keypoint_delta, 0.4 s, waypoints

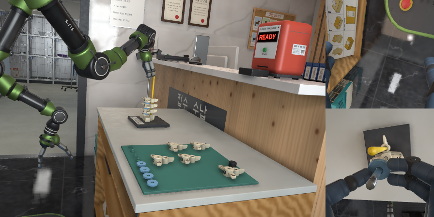R -59 123 1355, 24 95 21, 36 12 -92, 18, tips 0 -18 129, 12 17 131, -12 17 131. L -482 570 1211, 22 97 10, -87 24 -42, 126, tips 0 75 145, 12 -74 147, -12 -74 147. Base. Camera 1118, 2 21 98, 100 -9 0

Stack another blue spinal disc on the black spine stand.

R494582495516496496506493524t500504498i500497499m500497499 L500500500500500500500500500 B500500500
